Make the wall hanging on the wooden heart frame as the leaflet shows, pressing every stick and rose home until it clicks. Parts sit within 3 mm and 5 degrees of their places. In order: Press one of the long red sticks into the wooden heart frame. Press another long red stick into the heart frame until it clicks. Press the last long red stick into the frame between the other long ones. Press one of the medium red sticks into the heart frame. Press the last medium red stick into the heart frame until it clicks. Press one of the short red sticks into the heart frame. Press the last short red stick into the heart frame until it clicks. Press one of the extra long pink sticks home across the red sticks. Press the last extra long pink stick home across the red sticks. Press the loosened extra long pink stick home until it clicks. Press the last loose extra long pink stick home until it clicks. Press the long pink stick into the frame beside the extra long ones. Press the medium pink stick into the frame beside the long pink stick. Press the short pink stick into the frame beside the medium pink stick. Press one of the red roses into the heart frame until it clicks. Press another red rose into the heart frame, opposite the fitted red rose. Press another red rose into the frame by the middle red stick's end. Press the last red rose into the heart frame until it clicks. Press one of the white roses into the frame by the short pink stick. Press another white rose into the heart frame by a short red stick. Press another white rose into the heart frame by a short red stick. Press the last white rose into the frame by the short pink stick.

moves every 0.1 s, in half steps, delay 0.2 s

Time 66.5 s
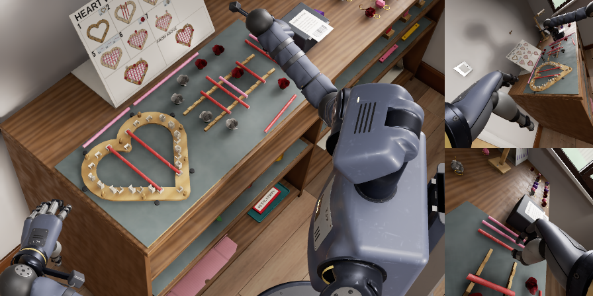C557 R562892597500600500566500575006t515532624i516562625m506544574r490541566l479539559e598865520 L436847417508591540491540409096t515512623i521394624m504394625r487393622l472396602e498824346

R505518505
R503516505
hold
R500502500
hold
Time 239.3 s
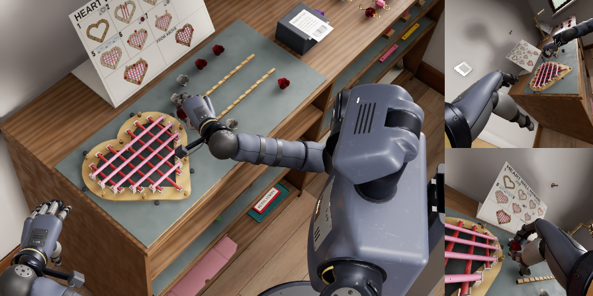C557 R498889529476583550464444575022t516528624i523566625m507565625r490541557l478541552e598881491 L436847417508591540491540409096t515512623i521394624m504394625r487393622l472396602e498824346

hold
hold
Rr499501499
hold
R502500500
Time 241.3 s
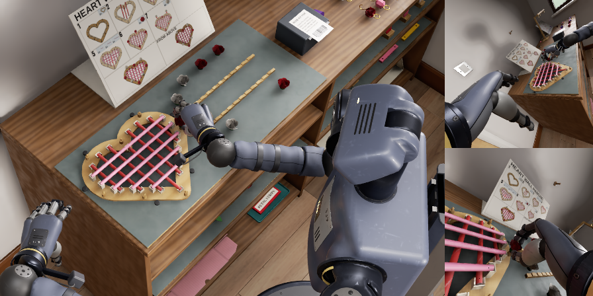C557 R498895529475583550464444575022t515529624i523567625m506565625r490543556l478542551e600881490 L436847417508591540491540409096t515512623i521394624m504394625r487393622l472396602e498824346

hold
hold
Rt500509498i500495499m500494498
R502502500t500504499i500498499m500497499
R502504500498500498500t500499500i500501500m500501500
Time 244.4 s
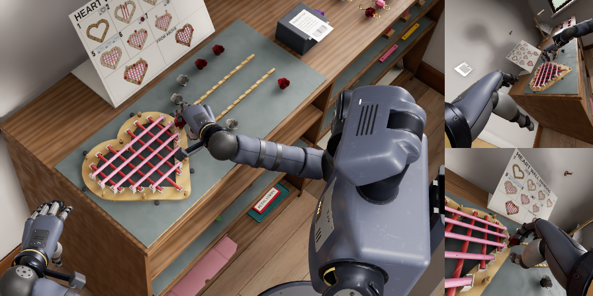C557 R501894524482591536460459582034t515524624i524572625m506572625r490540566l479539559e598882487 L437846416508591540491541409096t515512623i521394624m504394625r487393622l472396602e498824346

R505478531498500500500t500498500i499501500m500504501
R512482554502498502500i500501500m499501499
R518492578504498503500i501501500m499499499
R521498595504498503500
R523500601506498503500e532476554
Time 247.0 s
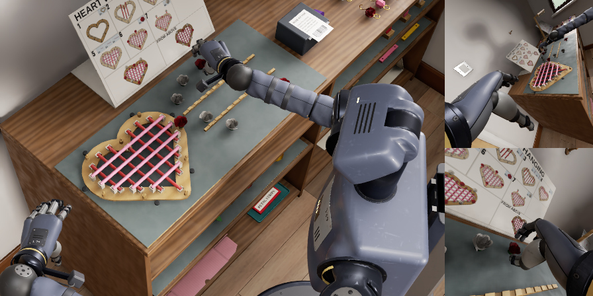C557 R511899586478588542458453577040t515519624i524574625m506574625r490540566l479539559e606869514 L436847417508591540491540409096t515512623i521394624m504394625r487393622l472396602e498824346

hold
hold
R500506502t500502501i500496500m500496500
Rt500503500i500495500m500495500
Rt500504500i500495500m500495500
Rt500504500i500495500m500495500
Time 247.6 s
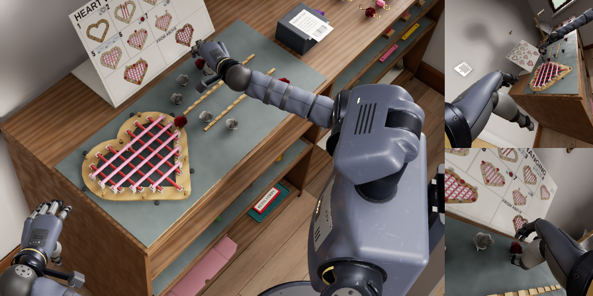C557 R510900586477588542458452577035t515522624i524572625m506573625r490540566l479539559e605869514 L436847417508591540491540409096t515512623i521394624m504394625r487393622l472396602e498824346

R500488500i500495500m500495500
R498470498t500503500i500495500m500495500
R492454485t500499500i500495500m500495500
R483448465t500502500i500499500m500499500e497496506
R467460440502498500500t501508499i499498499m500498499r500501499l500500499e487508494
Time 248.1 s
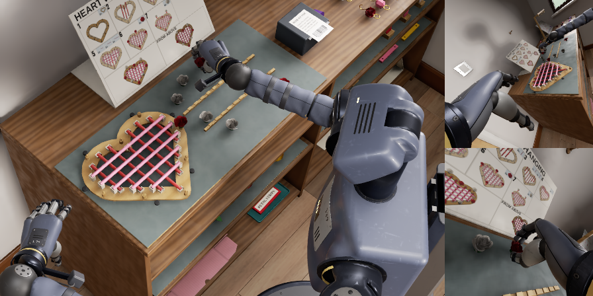C557 R510897586477588542458453577026t515526624i524566626m506566626r490540566l479539559e606869515 L436847417508591540491540409096t515512623i521394624m504394625r487393622l472396602e498824346

R456480418t501514497i499497499m500497498r500500497l500500497e474520476
R450494407502498502500t501514496i499494498m500494497l501500497e466528462
R448496405502498502500t501514496i499492498m500492497r500500497e462528458
R450500405502498500500t501512497r500500497l501501498e461528455
R450500407502498500500l501501498e459526455
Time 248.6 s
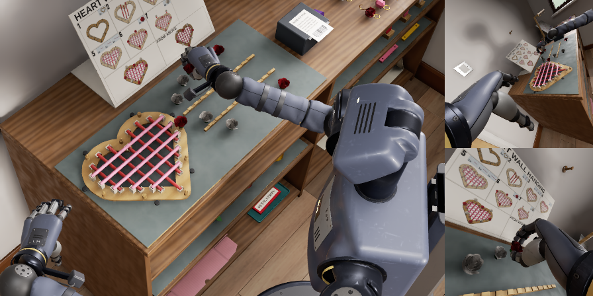C557 R500889567476587543458451576023t515528624i524565626m506566625r490540563l479539557e599873508 L436847417508591540491540409096t515512623i521394624m504394625r487393622l472396602e498824346

R448500405502498502500r500500497l500500498e457522453
R448500405502498502500l500500498e455520452
R450500405502498500500r500501497l500500498
R450502405502496500500
R450500405t500513497r500501498l500501498
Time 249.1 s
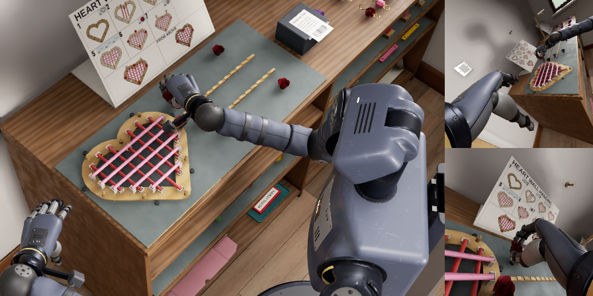C557 R487889544474586544457449575022t515527624i523565625m506565625r490540560l479540554e589878498 L436847417508591540491540409096t515512623i521394624m504394625r487393622l472396602e498824346

R450500405502498502500e453502466
R450500405502498502500e452494486
R450500407502496500500r500501499l500501499e446488495
R450500407e440486495
R450500405500498502500e436480498
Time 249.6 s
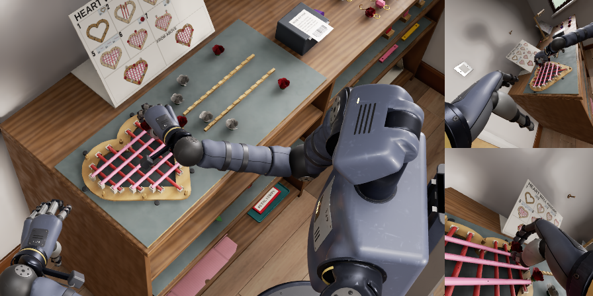C557 R473889518472585545456447573023t515527624i523564625m506565625r490541557l478541551e577880488 L436847417508591540491540409096t515512623i521394624m504394625r487393622l472396602e498824346

R450500405502498502500r499501499e429474501
R450500407e430474485
R452500409502498500500e438482458
R454500410500496500500e447484441
R457500416
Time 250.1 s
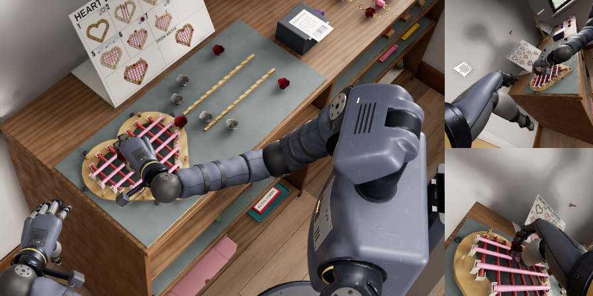C557 R460889493471584546455445571023t515527624i523564625m506565625r490542556l478542551e559875486 L436847417508591540491540409096t515512623i521394624m504394625r487393622l472396602e498824346

R463500429500498500500
R478506458
R492514485
R500514500
hold
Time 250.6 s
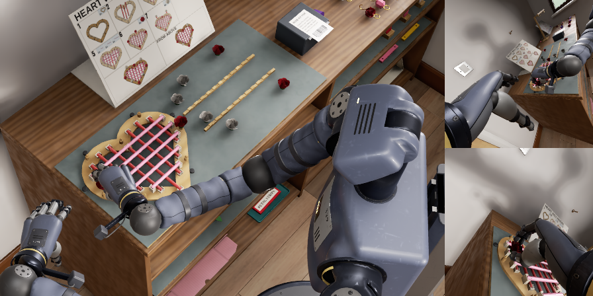C557 R449889474470583547454445569023t515527624i523564625m506565625r490542556l478542551e547870472 L436847417508591540491540409096t515512623i521394624m504394625r487393622l472396602e498824346

hold
hold
R500506502
R500514502
R500518502
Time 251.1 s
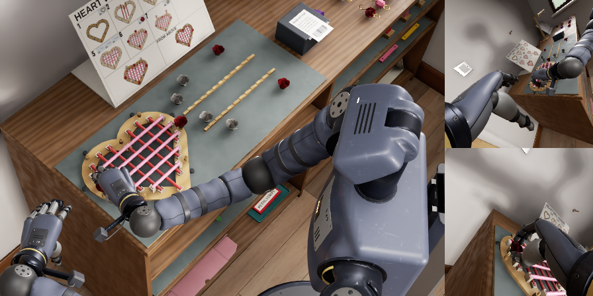C557 R449891474470583546454445570023t515527624i523564625m506565625r490542556l478542551e547870472 L436847417508591540491540409096t515512623i521394624m504394625r487393622l472396602e498824346

R500514500
R500512500
R500510500
R500506500t502514497r500501500
hold
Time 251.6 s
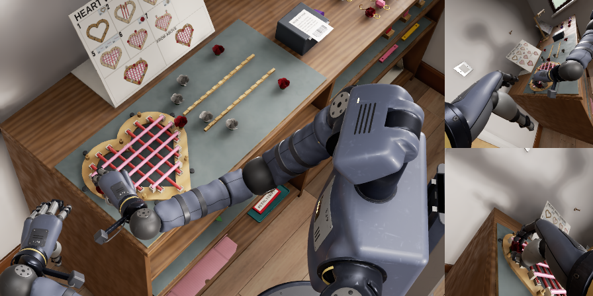C557 R449895474470583546454445569023t515527624i523564625m506565625r490542556l478542551e548871471 L436847417508591540491540409096t515512623i521394624m504394625r487393622l472396602e498824346

hold
R500504502500500500500t501510498i500495499m500495499
Rt500503499i500498499m500498499
Rt500499500i500501500m500501500
Rt500498500i499502500m500502500
Rt500497500i499503500m500503500
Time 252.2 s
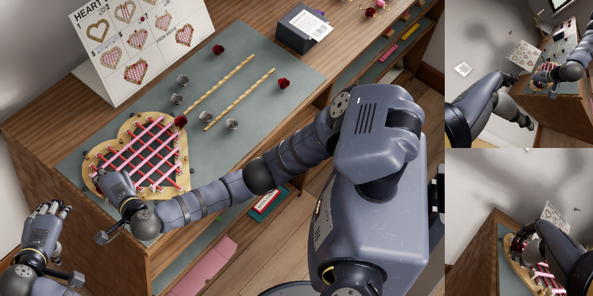C557 R449895474469583547454444569024t515526624i524566625m506566625r490543556l478542551e548871471 L436847417508591540491540409096t515512623i521394624m504394625r487393622l472396602e498824346

Rt500496500i500503500m500504500
R500500500i500503500
Rt500499500r500499501l500499501
Rr500500503
R500498498r500499505l501498505
R503496496498500500500r500497505l501499504
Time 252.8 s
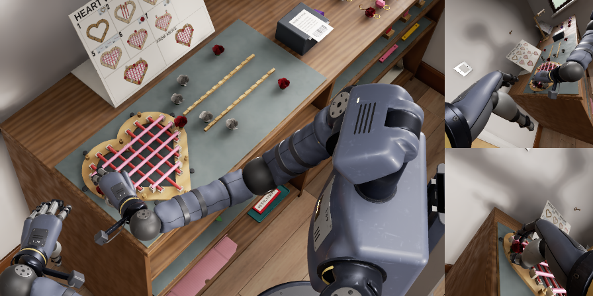C557 R449896474470583546454445569033t515522625i523570626m506571626r490543556l478541551e548871471 L436847417508591540491540409096t515512623i521394624m504394625r487393622l472396602e498824346

R505488493491500494500r500498506l501499506
R508482487481500489500r500500503
R511482481478500484500r500501503l500499504
R513486482480500485500r500500502l500500502e491494503
R508496487487500492500e490494515
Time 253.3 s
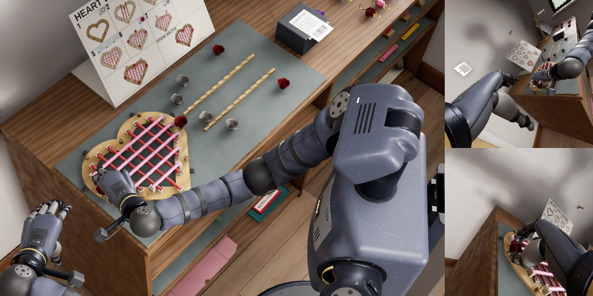C557 R450894472473587540452451573033t515523625i523570626m506571626r490540564l479539558e548871471 L436847417508591540491540409096t515512623i521394624m504394625r487393622l472396602e498824346

R503506496e494496513
R502514500e499498506
R502518500m500499500
R500524500
R500528502
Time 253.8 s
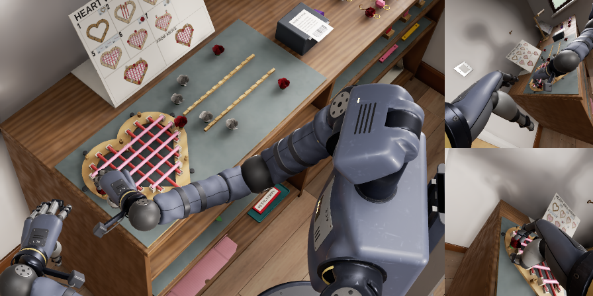C557 R452893469478592532449461577033t515523625i523570626m506572625r490540566l478539560e547870472 L436846417508591540491540409096t515512623i521394624m504394625r487393622l472396602e498824346

R500530502m500497501
R500530502m500495501
R502530502
Rm500495502
Rm500494502
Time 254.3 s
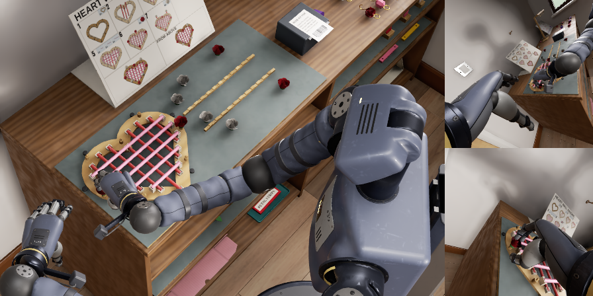C557 R452894469477591533450460577034t515523625i523570626m506573624r490540566l478539560e547870472 L437846416508591540491540409096t515512623i521394624m504394625r487393622l472396602e498824346

Rm500493502
R499526504t500497500i500504500m500497503
R499512504495500493500
R501496504t500497500m500499502
R501478506
R504462511
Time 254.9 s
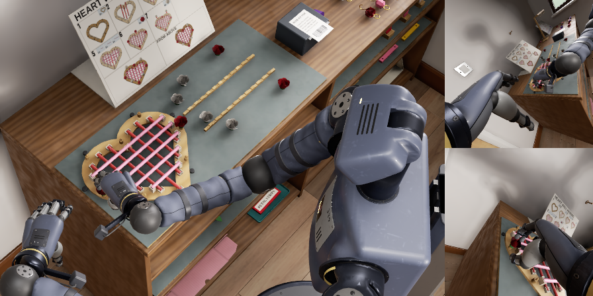C557 R452893469478592533450461577038t515520625i523574626m507572626r490540566l478539560e546870472 L436846417508591540491540409096t515512623i521394624m504394625r487393622l472396602e498824346

R521452534m500502499
R539458561502498500500m500503499
R550478583e545518572
R554494592502498502500m500501499e557518578
R558502594e565514577
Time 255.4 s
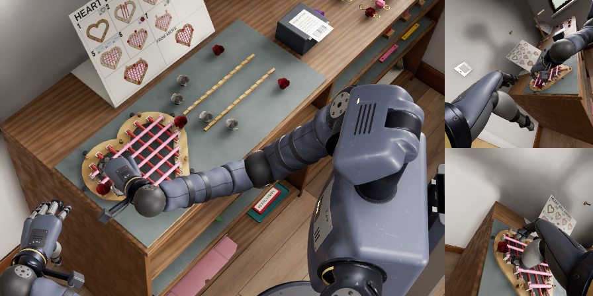C557 R458884478479592532448461576040t515519625i523574626m507574626r490540566l478539560e552872482 L436846416508591540491540409096t515512623i521394624m504394625r487393622l472396602e498824346

R559500590
R557498590502498500500
R556500592504498501500
R556502594e574490570
R556502592502500502500e576482571
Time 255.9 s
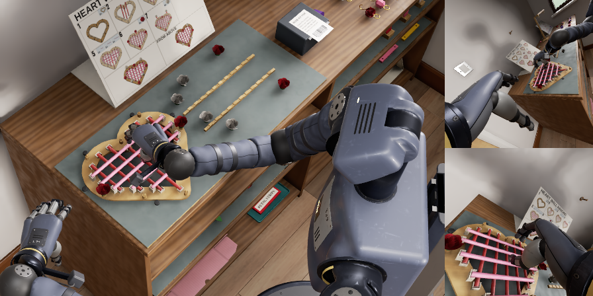C557 R473883503477592533447460575040t515519625i523574626m507574625r490540566l478539560e570874501 L436847417508591540491540409096t515512623i521394624m504394625r487393622l472396602e498824346

R556500592502498502500
R558500592
R558500592504498501500
R556500592e580458557
R556500592502500502500e578450555
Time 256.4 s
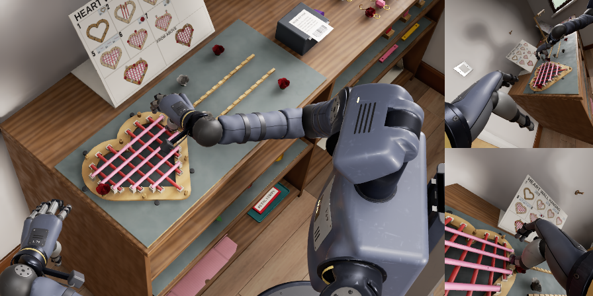C557 R487884525475591534447458574040t515519625i523574626m507574625r490540566l478539560e587869515 L436847417508591540491540409096t515512623i521394624m504394625r487393622l472396602e498824346

R556500592502500502500e580446547
R558500592502498502500e577444539
R558500592502498500500e574442532
R556500592504498501500e567444525
R556500592e563452514
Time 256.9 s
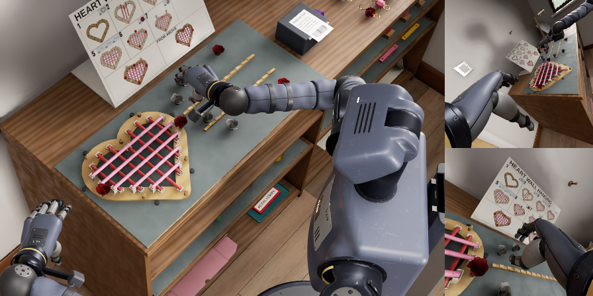C557 R504884553473590535446456572040t515519625i523574626m507574625r490540566l478539560e613852530 L436847417508591540491540409096t515512623i521394624m504394625r487393622l472396602e498824346

R559500590502500502500e558458507
R558500592502500502500e550462502
R556500592504498501500e543468499
R554506592504498501500e533476497
R541524584e514490498
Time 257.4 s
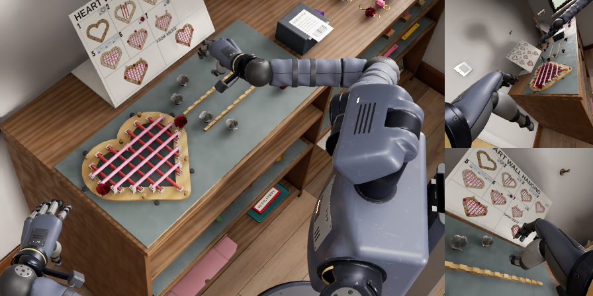C557 R517884575471589536446454570040t515519625i523574626m507574625r490540566l478539560e625843532 L436847417508591540491540409096t515512623i521394624m504394625r487393622l472396602e498824346

R525540571e496506497
R509538548502500500500e486514500
R500526528
R498510514
R499502504
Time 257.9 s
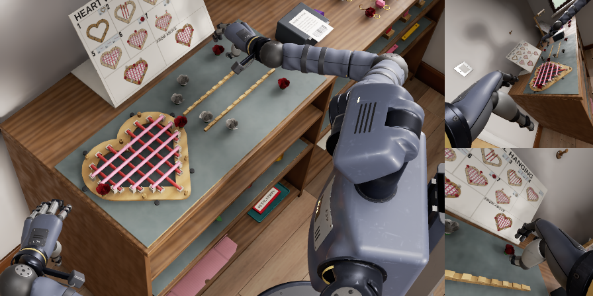C557 R526891596471588537445452569040t515519625i523574626m507574625r490540566l478539560e627841532 L436847417508591540491540409096t515512623i521394624m504394625r487393622l472396602e498824346

hold
hold
hold
R495512505
R492524511
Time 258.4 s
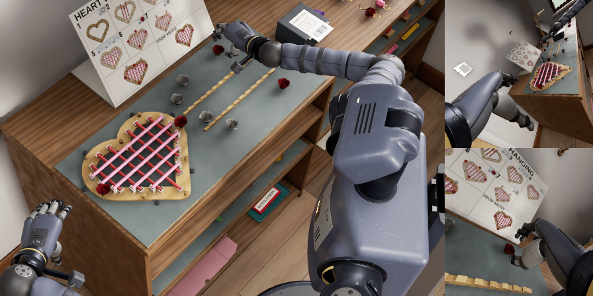C557 R526892597471588538445452569040t515519625i523574626m507574625r490540566l478539560e626841533 L436847417508591540491540409096t515512623i521394624m504394625r487393622l472396602e498824346

R492530515
R492528515
R492526511
R493520507
R495510503
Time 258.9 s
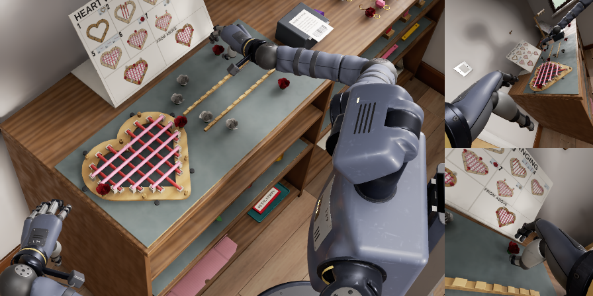C557 R524899600471588538445452569040t515519625i523574626m507574625r490540566l478539560e622846532 L436847417508591540491540409096t515512623i521394624m504394625r487393622l472396602e498824346

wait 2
Rt500498500
R500506502t500503500i500495500m500496500
Rt500504500i500494500m500495500
R500506502i500494499
Rt500503500i500494499m500495500
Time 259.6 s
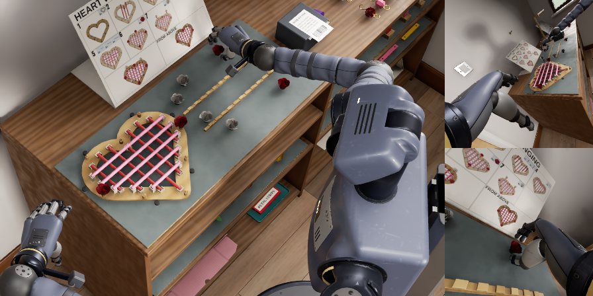C557 R523900600471588538445452569035t515522624i523572626m506572625r490540566l478539560e620847532 L436847417508591540491540409096t515512623i521394624m504394625r487393622l472396602e498824346

R500500502t500503500i500495500m500495500
R500488500m500495500
R498470498t500502500i500501500m500500499
R490454486500494502500t501507498i500499499m500498499r500500498l501500498e513460520
R478448470500488502500t501512497i499497498m500496498r500500497e513456522
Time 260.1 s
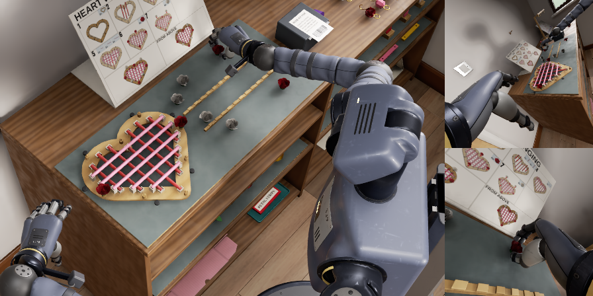C557 R523899601471588538445452569026t515525624i524565626m507566626r490540566l478539560e621845533 L436847417508591540491540409096t515512623i521394624m504394625r487393622l472396602e498824346

R463460450500478502500i499495498l501500497
R450480433500468502500t501511498i499494499m499493498r500500497
R445494428500462502500t501510498r500500497l501500498
R443498426502462502500l500500498
R443498424501462504500r500500497l500500498
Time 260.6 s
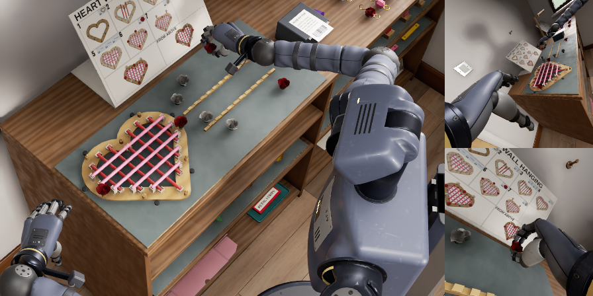C557 R516889590464587533436451560024t515528624i523566625m507567625r490540563l479539557e622838536 L436847417508591540491540409096t515512623i521394624m504394625r487393622l472396602e498824346

R441498424499462504500
R441500426500462502500t501511497r500501497l500501498
R443500426500462502500
R443500426499464504500
R443500426499464504500r500501498l500501498
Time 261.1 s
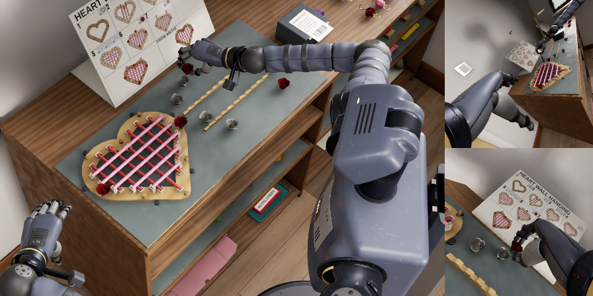C557 R498889568452586517419449531023t515528624i523566625m506566625r490541558l479540553e614835541 L436847417508591540491540409096t515512623i521394624m504394625r487393622l472396602e498824346

R443500426500462502500
R441498426500462502500
R441498426499462504500t500510497r499502499
R441498426499462504500
R441500426500462502500
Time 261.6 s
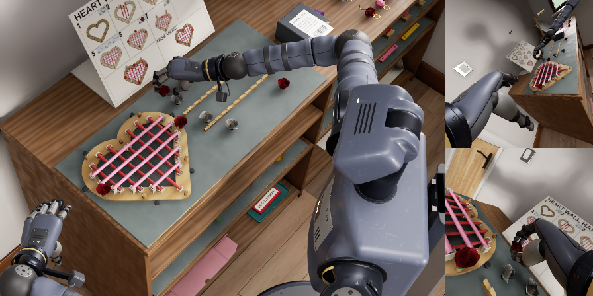C557 R482889547447585500415447502023t515528624i523566625m506566625r490542556l478541551e600832545 L436847417508591540491540409096t515512623i521394624m504394625r487393622l472396602e498824346

R441498426500462502500
R441498426500464502500e427510490
R443500428502466502500e432518483
R448500433500472502500e434514481
R453498442500480502500
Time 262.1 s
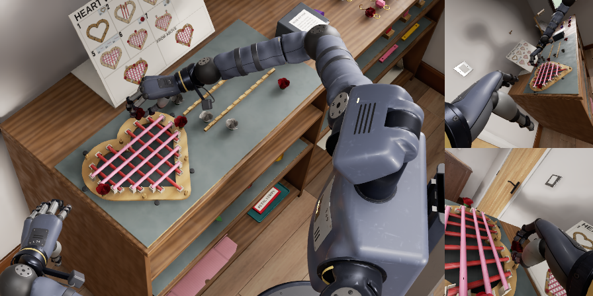C557 R466889527449584482420445473023t514528624i523566625m506566625r490543556l478541551e580832544 L436847417508591540491540409096t515512623i521394624m504394625r487393622l472396602e498824346

R471506463500490502500
R492514487
R502512500
hold
R500502500
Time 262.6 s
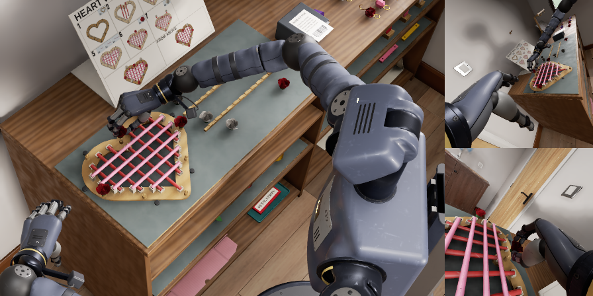C557 R458891517450583476425444464023t514528624i523566625m506566625r490543556l478541551e572835541 L436847417508591540491540409096t515512623i521394624m504394625r487393622l472396602e498824346

hold
hold
hold
R500506500
R498512500
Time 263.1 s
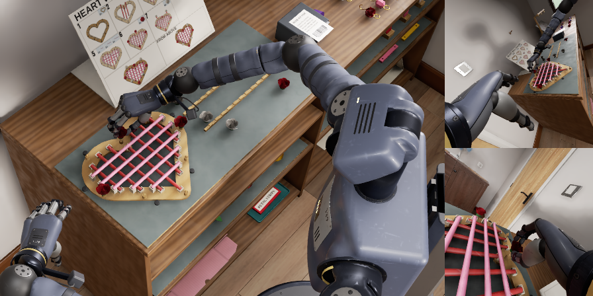C557 R458891517450583476425444464023t514528624i523566625m506566625r490543556l478541551e572835541 L436847417508591540491540409096t515512623i521394624m504394625r487393622l472396602e498824346

R496516499
R498514500
R500512500
R500512500
hold
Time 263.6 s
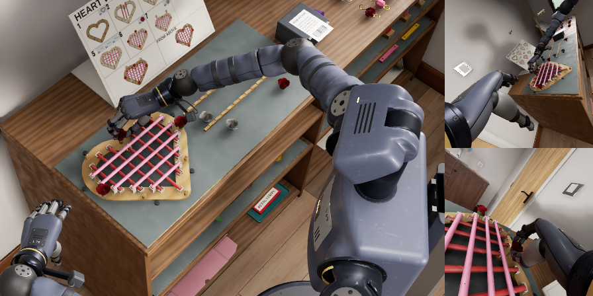C557 R458894517450583475425444464023t514528623i523566625m506567625r490543556l478541551e571837540 L436847417508591540491540409096t515512623i521394624m504394625r487393622l472396602e498824346

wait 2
Rt500505499i500497499m500497499
Rt501500500i500499500m500499500
Rt500498500i500502500m500502500
Rt500498500i500503500m500503500
Rm500502500
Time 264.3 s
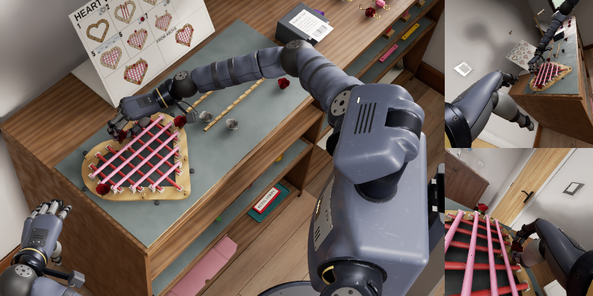C557 R458895517450583476425444464026t515526624i524566625m506567626r490543556l478541551e571838539 L436847417508591540491540409096t515512623i521394624m504394625r487393622l472396602e498824346

Rt500499500
Ri500501500m500501500r500499502l500499502
R502498500i500501500r500498504l500500503
R506492501503500494500t500499501i500501500r500499503l500499503
R512484504508498485500r500498506l501497503
R515480506512500478500l501498503
R519482509512500476500t501499500r500499505l501499503
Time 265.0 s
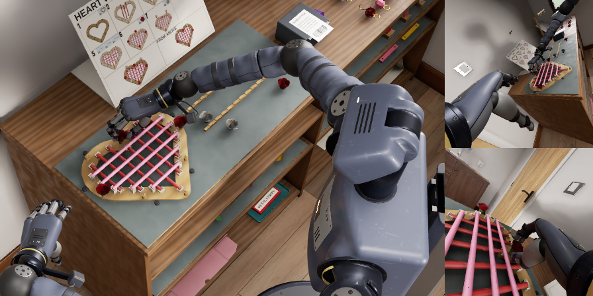C557 R458896517451584476424446463030t514525624i524570625m506570625r490542559l478541554e571837540 L436847417508591540491540409096t515512623i521394624m504394625r487393622l472396602e498824346

R519490509509500481500r500500502
R511500508r500500502l501500502
R506510503r500500502
R502516500l500500502
R502522500
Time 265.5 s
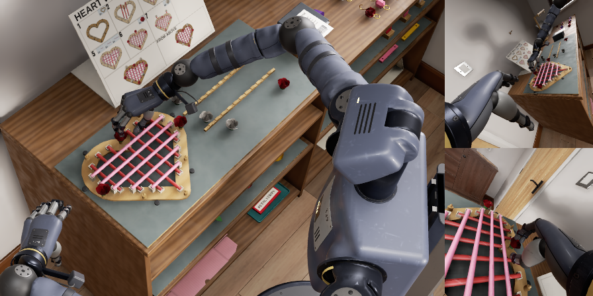C557 R463893519466592483417462460032t515523624i524570625m506571625r490540565l479539558e569823544 L436847417508591540491540409096t515512623i521394624m504394625r487393622l472396602e498824346

R500526500m501498500
R500530500
R502530500m500496501
R502530498
Rm500494501
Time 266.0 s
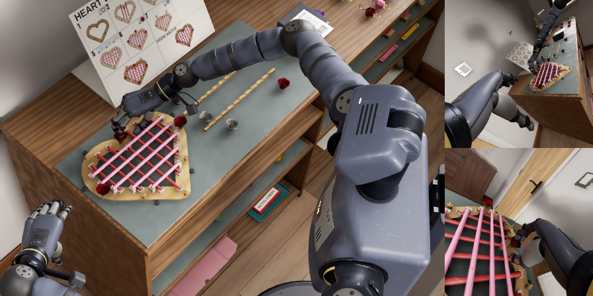C557 R462894519464592483418460460034t515523624i524570625m507574625r490540566l478539560e569825544 L437846416508591540491540409096t515512623i521394624m504394625r487393622l472396602e498824346

Rm500493501
hold
Rm500492501
R504520499t500505500i500501500m500500501
R504504499
R502488498m500501500
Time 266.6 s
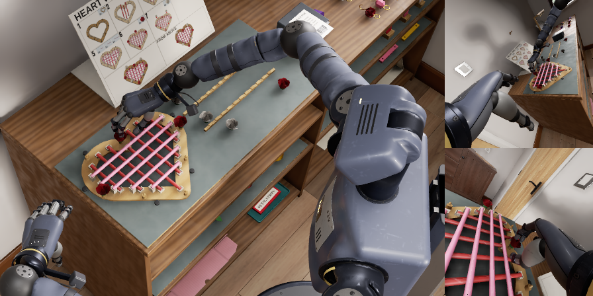C557 R462894519463591483418459460033t515523624i524570625m507573625r490540566l478539560e569825544 L437846416508591540491540409096t515512623i521394624m504394625r487393622l472396602e498824346

R500476498t500504500
R500458500500500498500t500504499i500497500m500497499
R500448500t500507498i499495499m500494499r500500498l501501498
R500450500t500501500i500495500m500492500r501500500l501500500
R500464500i500496500m500496500r501500500
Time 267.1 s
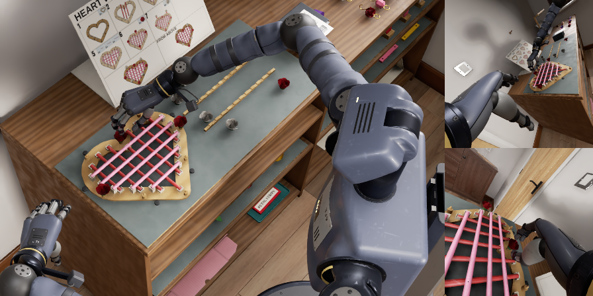C557 R463887519466592483417462460026t515531624i524570625m507573625r490540566l478539559e569818546 L436847417508591540491540409096t515512623i521394624m504394625r487393622l472396602e498824346

R500478500m500496500r500500501l500500501
Ri500499500m500499500
Rt502517495i499492498m499491497r499500498l500501499
Rt500500501i500498500m500497500r499500500l500500501
Rt500508498i500496499m500496499r500500499l500500499
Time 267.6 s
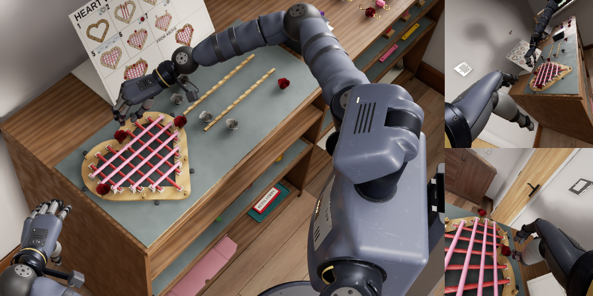C557 R463881519466593483417462460019t515531624i524565625m506566625r490540566l479539559e570814547 L436847417508591540491540409096t515512623i521394624m504394625r487393622l472396602e498824346

R498500498t499491502i501502501m500502502r500500501l500500501
R497498493m500501501
R494498485497498504500
R490496474495498505500
R486496463495498505500
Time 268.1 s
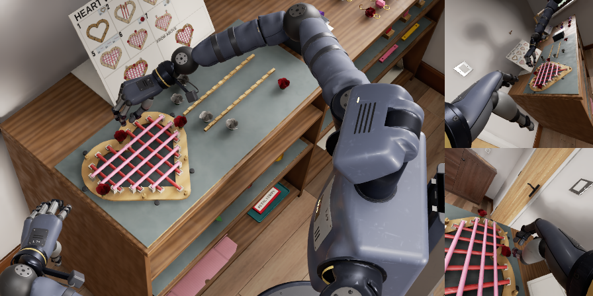C557 R462880518466592483417462459015t515533624i524562625m506563625r490540566l478539560e570814547 L436847417508591540491540409096t515512623i521394624m504394625r487393622l472396602e498824346

R482492450494496509500
R481490442492496511500
R480486434488498512500
R479484428486498512500
R482482424486498514500
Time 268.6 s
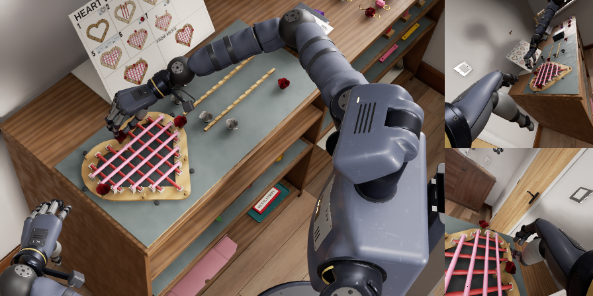C557 R458878506459588476421453460016t515531624i524562625m506563625r490540566l478539560e567820545 L436847417508591540491540409096t515512623i521394624m504394625r487393622l472396602e498824346

R480478422483500516500
R484478425479502515500
R485474427477506515500
R488472435475508514500
R492470446476512512500
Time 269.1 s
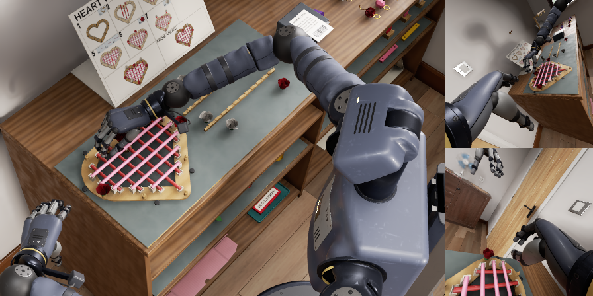C557 R452873485449577463428438469016t515531624i524562625m506563625r490540566l478539560e565833539 L436847417508591540491540409096t515512623i521394624m504394625r487393622l472396602e498824346

R496472461474516510500
R498474475472520508500
R503480492473524506500
R511486510475528504500e544578452
R518494529475532502500e557580448
